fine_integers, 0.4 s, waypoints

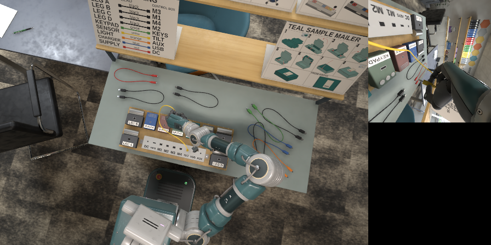R 510 30 1033, 72 20 -66, -27 96 0, 0, tips 18 35 106, 19 56 108, 7 45 62, -10 43 54, -22 43 50. Base. Camera 294 -72 2155, 16 4 -99, 22 -98 -1
51014,2950,103269,-3088,22800,1449,30,1792,3523,10579,1884,5559,10764,660,4548,6155,-1047,4338,5449,-2231,4259,4990,0,0,0

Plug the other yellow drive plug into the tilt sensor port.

50448,4812,102966,-1767,22222,852,0,1992,4523,10080,2084,4559,10164,660,4549,6261,-1046,4340,5568,-2129,4160,5093,-2,-29,-6
